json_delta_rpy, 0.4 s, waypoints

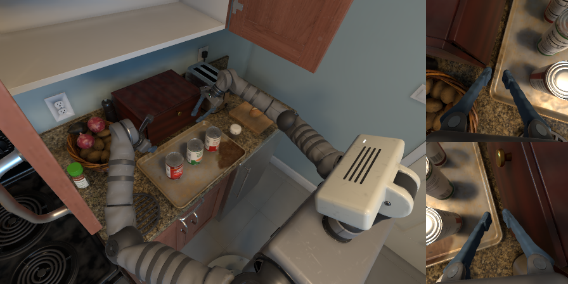R 729 -187 1009, 20 49 -85, 98 -4 21, 28. L 697 103 1011, 28 -46 -84, -96 -19 -21, 28. Camera 112 377 1768, 43 -51 -75, -66 -74 12

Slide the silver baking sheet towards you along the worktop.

{"right": {"position": {"x": 7.3, "y": 2.1, "z": -11.4}, "rotation": {"roll": -0.1, "pitch": -0.2, "yaw": -0.1}}, "left": {"position": {"x": 16.2, "y": -2.4, "z": -12.9}, "rotation": {"roll": 1.0, "pitch": 0.0, "yaw": 0.7}}}
